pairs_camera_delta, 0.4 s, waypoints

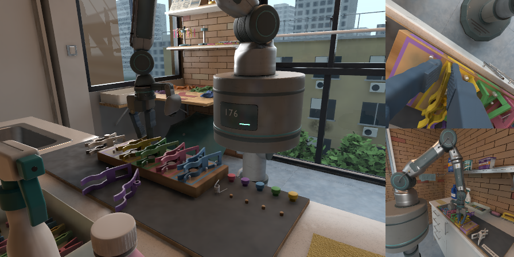R -148 32 887, 5 96 27, 93 5 -37, 15. Base. Camera 347, -3 -96 -28

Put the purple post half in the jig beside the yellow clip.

position x=+1 y=-31 z=-10 rotation rx=+0.0 ry=+0.0 rz=+0.1 | base forward=+0 left=+0 turn_left=+0.0
